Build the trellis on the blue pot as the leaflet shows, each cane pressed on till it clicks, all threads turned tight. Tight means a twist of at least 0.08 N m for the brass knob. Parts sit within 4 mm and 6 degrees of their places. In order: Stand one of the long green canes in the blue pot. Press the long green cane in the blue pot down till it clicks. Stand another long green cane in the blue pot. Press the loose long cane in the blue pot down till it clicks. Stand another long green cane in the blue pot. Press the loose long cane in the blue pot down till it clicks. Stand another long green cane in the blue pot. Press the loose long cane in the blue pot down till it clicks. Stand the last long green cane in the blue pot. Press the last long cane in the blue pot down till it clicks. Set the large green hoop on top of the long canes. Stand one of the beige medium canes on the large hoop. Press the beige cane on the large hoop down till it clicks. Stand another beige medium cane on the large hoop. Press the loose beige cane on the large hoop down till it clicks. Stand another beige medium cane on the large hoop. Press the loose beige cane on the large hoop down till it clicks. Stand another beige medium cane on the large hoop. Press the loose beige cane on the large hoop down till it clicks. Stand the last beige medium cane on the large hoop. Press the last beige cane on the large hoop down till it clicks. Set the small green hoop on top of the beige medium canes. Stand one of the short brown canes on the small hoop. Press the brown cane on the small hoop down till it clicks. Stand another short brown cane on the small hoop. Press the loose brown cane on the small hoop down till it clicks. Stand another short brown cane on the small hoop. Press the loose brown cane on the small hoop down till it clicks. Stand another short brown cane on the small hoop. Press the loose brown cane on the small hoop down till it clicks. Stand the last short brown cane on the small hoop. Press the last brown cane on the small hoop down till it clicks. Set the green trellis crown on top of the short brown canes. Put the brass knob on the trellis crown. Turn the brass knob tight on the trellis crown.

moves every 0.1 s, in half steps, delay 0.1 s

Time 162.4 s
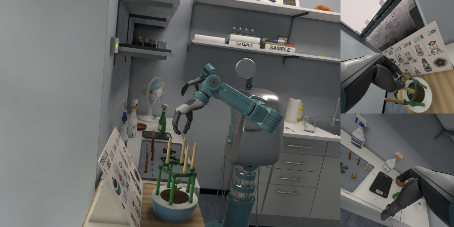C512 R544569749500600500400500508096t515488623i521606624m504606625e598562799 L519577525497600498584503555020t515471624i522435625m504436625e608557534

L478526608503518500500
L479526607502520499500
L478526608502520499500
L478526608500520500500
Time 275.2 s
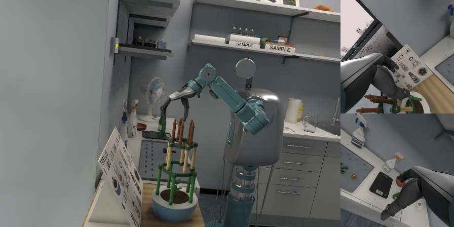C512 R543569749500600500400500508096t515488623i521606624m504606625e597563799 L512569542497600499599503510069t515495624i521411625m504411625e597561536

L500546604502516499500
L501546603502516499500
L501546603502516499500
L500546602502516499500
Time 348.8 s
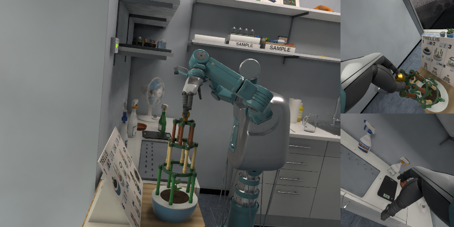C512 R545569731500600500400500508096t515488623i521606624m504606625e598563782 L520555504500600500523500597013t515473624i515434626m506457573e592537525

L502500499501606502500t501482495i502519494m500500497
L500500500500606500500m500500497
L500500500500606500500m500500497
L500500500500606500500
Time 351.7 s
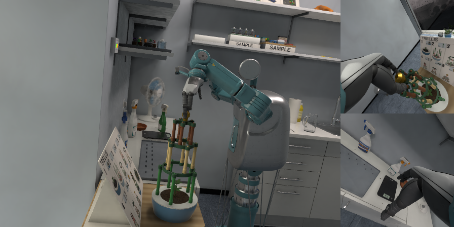C512 R545569731500600500400500508096t515488623i521606624m504606625e598563782 L520555505500600500504500600022t515479624i515427626m507457573e587538527

L502496499498448501500e478448534
L502496499498466501500
L500500497500484500500e492482513
hold
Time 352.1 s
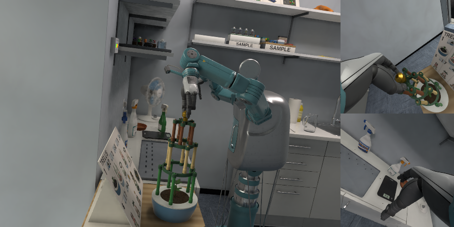C512 R545569731500600500400500508096t515488623i521606624m504606625e598563782 L520555504500600500476500597022t515479624i515428626m507457574e584530532

L500500500
hold
hold
hold
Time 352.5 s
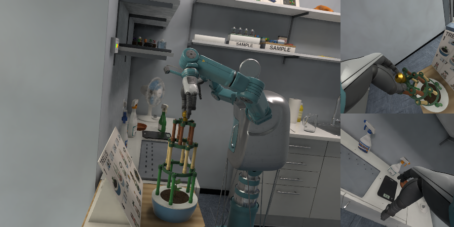C512 R545569731500600500400500508096t515488623i521606624m504606625e598563782 L520555504500600500476500597022t515479624i515428626m507457574e584529532

L500500500500504500500t500497500i500504500
L500500500500510500500t500492500i500510500
L500500500500522500500t500493500i501508500
L501500502500536500500t500493499i501508498m500500499e527524475
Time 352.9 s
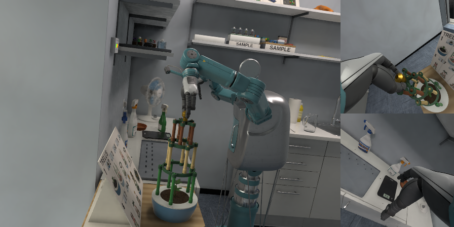C512 R545569731500600500400500508096t515488623i521606624m504606625e598563782 L520555504500600500484500599015t516474625i515433626m507457574e586530531

L500502503500568500500t501485496i503515495m500500497
L500502500500590500500t502476492i504523491e551558455
L502500499501576502500i504523491m500500497
L500500497500550500500t502476492i503525491m500500497
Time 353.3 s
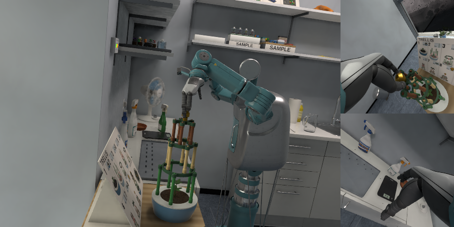C512 R545569731500600500400500508096t515488623i521606624m504606625e598563782 L520555504500600500531500595012t516472624i517434625m507457572e593538525

L498498501500536500500i502524491m500500497
L498498501500534500500m500500497
L500500500500534500500m500500497
L502500499500532500500e507522492
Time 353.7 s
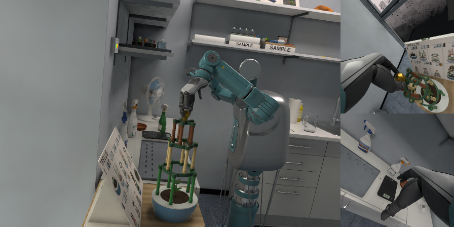C512 R545569731500600500400500508096t515488623i521606624m504606625e598563782 L520555504500600500559500581012t516472624i515434625m507456568e598544521

L500500500500532500500m500500497
L500502500502532499500
L500500500502534499500
L500500500500534500500m500499498
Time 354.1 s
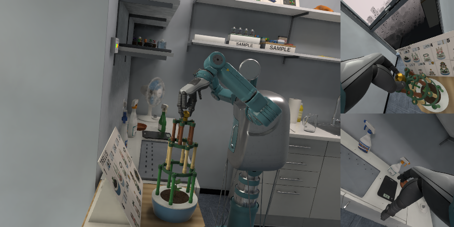C512 R545569731500600500400500508096t515488623i521606624m504606625e598563782 L520555504500600500577500564012t516472624i515434625m507456565e599547520

L500500500500532500500
L500498500501532502500
L500498500501532502500
L500500500500532500500
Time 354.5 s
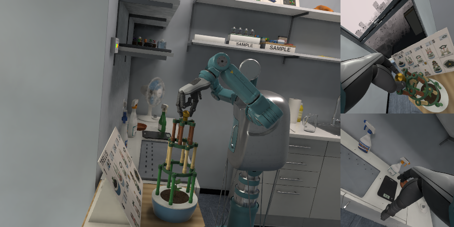C512 R545569731500600500400500508096t515488623i521606624m504606625e598563782 L520555504500600500588500547013t516472624i515434625m507455563e600548520

L500500500500534500500
L500500500500534500500
L500500500500532500500
L500500500500532500500
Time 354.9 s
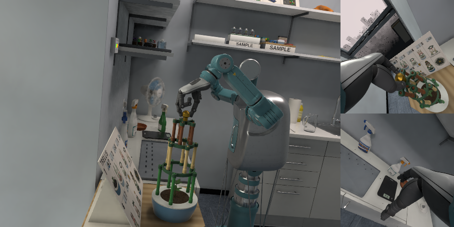C512 R545569731500600500400500508096t515488623i521606624m504606625e598563782 L520555504500600500598500521013t516472624i515434625m507455563e600549519

L500500500500534500500
L500500500500534500500
L500500500500532500500
L500500500500532500500
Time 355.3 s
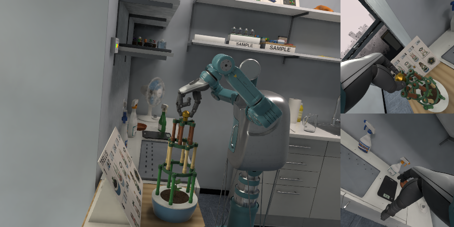C512 R545569731500600500400500508096t515488623i521606624m504606625e598563782 L520555504500600500600500497013t516472624i515434625m507455563e599547520

L500498500500534500500
L500498500500532500500
L498500501500528500500
L500500500500524500500
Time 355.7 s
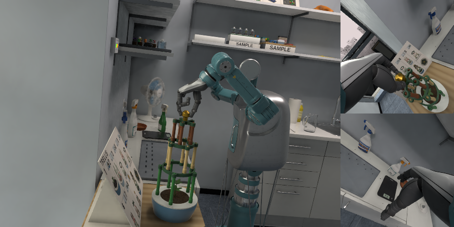C512 R545569731500600500400500508096t515488623i521606624m504606625e598563782 L520555504500600500597500474013t516472624i515434625m507455563e596545522

L500500500500514500500
hold
hold
L500500500500496500500t501481494i503518494
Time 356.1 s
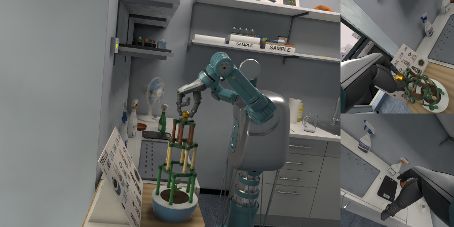C512 R545569731500600500400500508096t515488623i521606624m504606625e598563782 L520555504500600500595500468013t516472624i515434625m507455563e594544522

L500500500500490500500t500494499i501506499
L500500500500480500500t500501500i500499500
L500500500500464500500t500501500i500499500
L500500500500436500500t500502500i500499500
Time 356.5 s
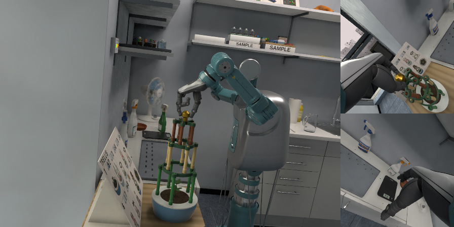C512 R545569731500600500400500508096t515488623i521606624m504606625e598563782 L520555504500600500599500483016t515474625i515432625m507455563e597546521

L500500500500412500500t501502500i500498500
L501500502500400500500t501505500i500495500m500500502
L501500502500398500500t500504500m500501506
L500500500500398500500i500498500m500502507
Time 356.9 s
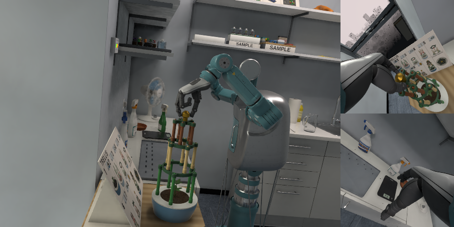C512 R545569731500600500400500508096t515488623i521606624m504606625e598563782 L521555504500600500591500541020t516478625i515429625m507456564e600549519

L497500500500398500500m499501507e471470514
L498500501500398500500m499500505
L500498500500398500500e451456528
L500500500500410500500
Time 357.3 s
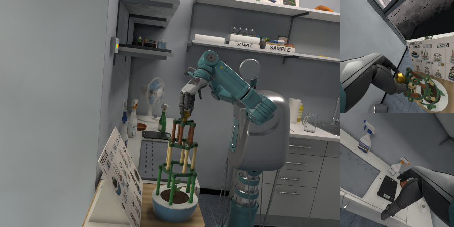C512 R545569731500600500400500508096t515488623i521606624m504606625e598563782 L520555504500600501531499595022t516479625i515428626m506457573e592542524

L498502501500422500500m500499501e460450534
L498502501500432500500e468440538
L502496499498450501500m500500501e479448533
L502498499498470501500
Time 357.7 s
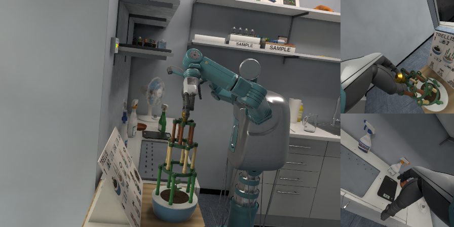C512 R545569731500600500400500508096t515488623i521606624m504606625e598563782 L520555504500600500482500598022t516479625i515428626m506456574e585532531

L499500498500486500500
hold
L500500500
hold
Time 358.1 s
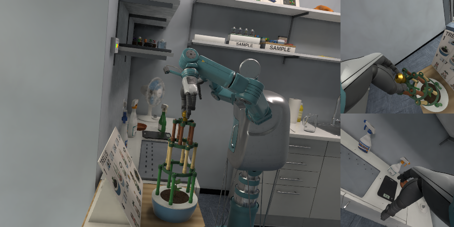C512 R545569731500600500400500508096t515488623i521606624m504606625e598563782 L520555504500600500476500597022t516479625i515428626m506457574e583530532

Lt499499500i500501500
L500500500500502500500t499493500i500507500
L500500500500504500500t500488500i501512500
L500500500500506500500t500495499i500505499
L500500500500510500500t501489497i501511497m500500498
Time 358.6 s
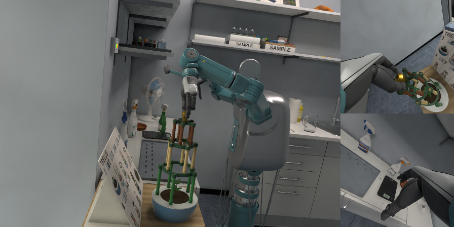C512 R545569731500600500400500508096t515488623i521606624m504606625e598563782 L520555504500600500479500598014t515474625i515433626m506457574e584531532

L500502500500518500500t502480493i503520493m500500497e517502490
L500500500500528500500t502476492i503523492m500500497
L500500500500532500500t502476492i504524491m500500497
L500500500500534500500m500500497e520524480
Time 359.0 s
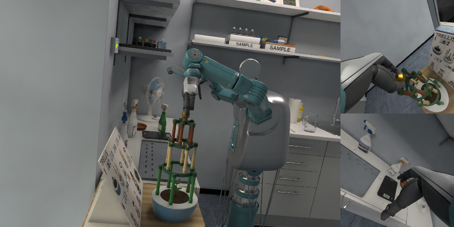C512 R545569731500600500400500508096t515488623i521606624m504606625e598563782 L520555504500600500496500600012t515472624i515434625m506457571e588532529

L500500500500534500500m500500497
L500500500501532502500m500500497
L500500500501532502500e520524483
L500500500500534500500m500500497
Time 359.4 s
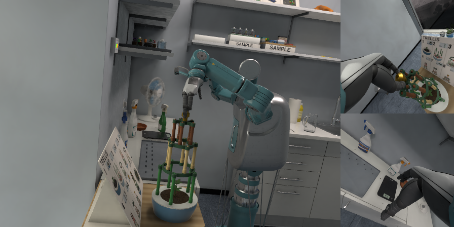C512 R545569731500600500400500508096t515488623i521606624m504606625e598563782 L520555504499600500521500598012t515472624i517434625m506457567e592537525

L500500500500534500500
L500500500500532500500m500500497
L500500500500532500500
L500500500500532500500
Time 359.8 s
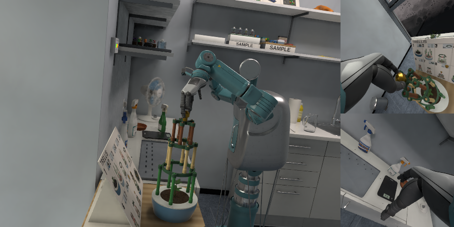C512 R545569731500600500400500508096t515488623i521606624m504606625e598563782 L520555504500600500544500590012t515472624i517434625m506457564e596541522

L498500501500534500500m500499499
L498500501500534500500
L500500500500534500500
L500500500500532500500e505522494
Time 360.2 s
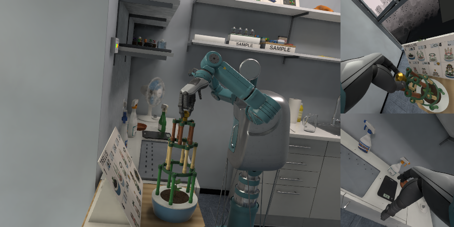C512 R545569731500600500400500508096t515488623i521606624m504606625e598563782 L520555504500600500564500577012t517472624i516434625m506456563e599545521

L500500500502526499500
L500500500500520500500
L500500500501514502500
L500500500501512502500
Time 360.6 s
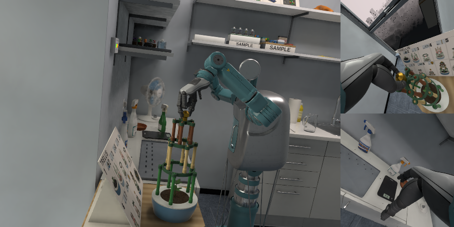C512 R545569731500600500400500508096t515488623i521606624m504606625e598563782 L520555504500600500575500566012t518472624i516434625m506456563e599547520

L498500501500512500500
L498500501500512500500
L500500500500512500500
L500500500500512500500t497477492i503524491m500499500
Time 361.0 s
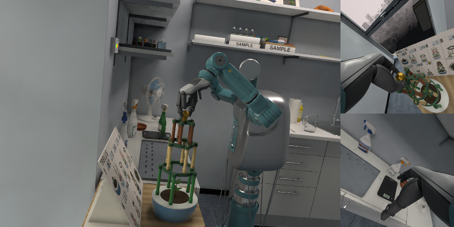C512 R545569731500600500400500508096t515488623i521606624m504606625e598563782 L520555504499600500580500560012t519472624i516434625m506456563e600548520

L500500500500496500500
hold
hold
hold
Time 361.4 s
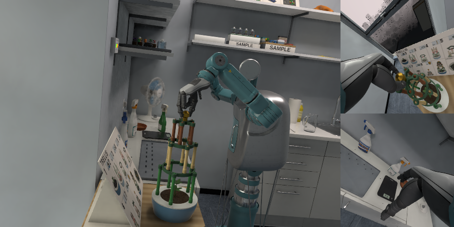C512 R545569731500600500400500508096t515488623i521606624m504606625e598563782 L520555504500600500579500561013t517472624i515434625m506455563e600548520

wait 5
Lt497477492
L498500501500502500500
L498498501500508500500
L501498502500514500500
L501500502500516500500
L500500500500514500500
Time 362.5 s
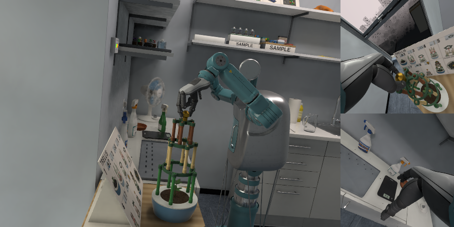C512 R545569731500600500400500508096t515488623i521606624m504606625e598563782 L520555504500600500583500556013t517472624i515434625m506455563e600548520

L500500500500514500500
L500498500500516500500
L500500500500516500500t496477492i505525491
L500500500500496500500
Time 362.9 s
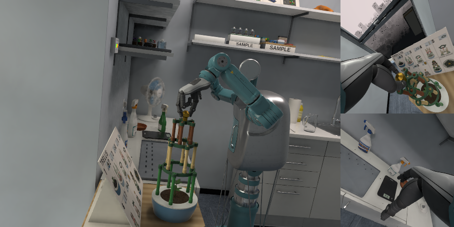C512 R545569731500600500400500508096t515488623i521606624m504606625e598563782 L520555504500600500589500546013t518472624i515434625m506455563e600549519

hold
Lt493477492
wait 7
Lt494485496i500516495
Lt499496499i500504499
Lt500501500i501499500
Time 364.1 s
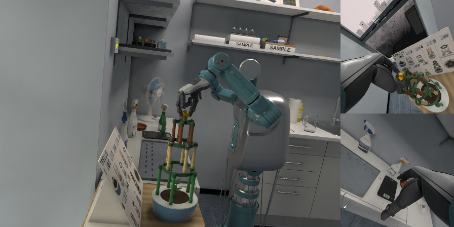C512 R545569731500600500400500508096t515488623i521606624m504606625e598563782 L520555504500600500586500551014t519473624i517434625m506455563e600549520

Lt500501500i501499500
Lt500502500i501499500
Lt500502500i500498500
Lt499508500i500493500m500501503
Lt498507500i499494500m500501506
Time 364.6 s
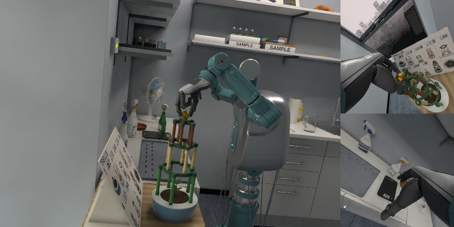C512 R545569731500600500400500508096t515488623i521606624m504606625e598563782 L520555504500600500587500550018t519475624i518431626m506455563e600549520

Lt497505500i498496500
Li498499500m500500506
Lm500500505
Lt499500500i499500500m500501505
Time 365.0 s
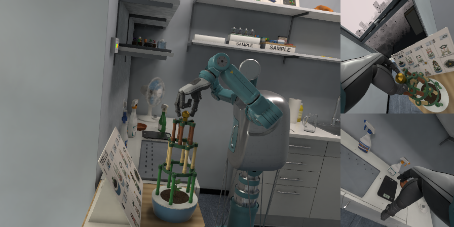C512 R545569731500600500400500508096t515488623i521606624m504606625e598563782 L520555504500600500587500550026t516481624i516425626m506456570e600549520

hold
hold
L500476500t500503500i500496500
L504454505t500509500i500491500
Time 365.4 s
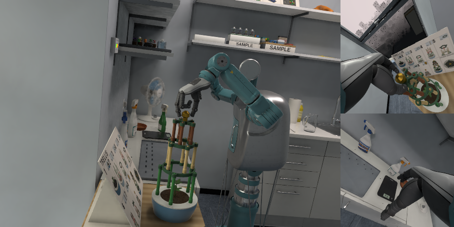C512 R545569731500600500400500508096t515488623i521606624m504606625e598563782 L520554504500600500587500550026t515482624i515425626m506457574e600548520

L521446522t500510500i500490500
L544454540
L562470554
L571488562
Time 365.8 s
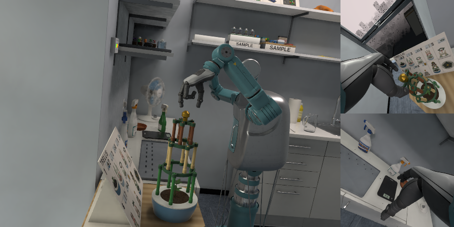C512 R545569731500600500400500508096t515488623i521606624m504606625e598563782 L526544510500600500587501550040t515491624i515415626m506457574e601546520

L571498562
L564502557
L545502541
L523502521e510502500
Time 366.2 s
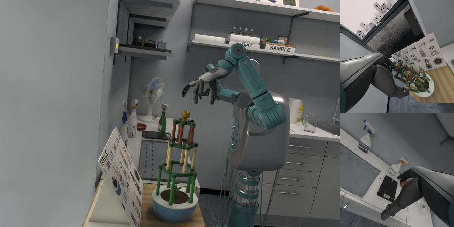C512 R545569731500600500400500508096t515488623i521606624m504606625e598563782 L540543522499600499587501550041t515492624i515415626m506457574e605551518

Le507498500
L500500500
hold
hold
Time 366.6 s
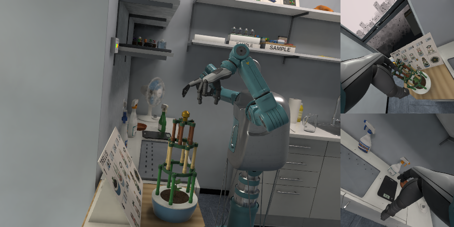C512 R545569731500600500400500508096t515488623i521606624m504606625e598563782 L542544524500600500587500550041t515492624i515415626m506457574e606551518

hold
hold
hold
hold
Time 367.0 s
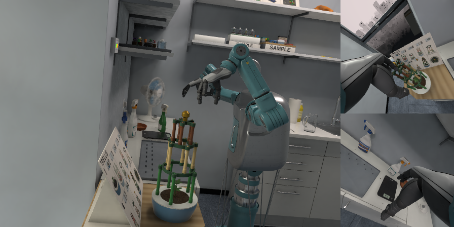C512 R545569731500600500400500508096t515488623i521606624m504606625e598563782 L542544524500600500587500550041t515492624i515415626m506457574e606550518

hold
hold
hold
hold
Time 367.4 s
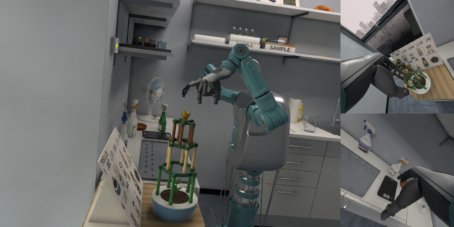C512 R545569731500600500400500508096t515488623i521606624m504606625e598563782 L542544524500600500587500550041t515492624i515415626m506457574e606550518

done
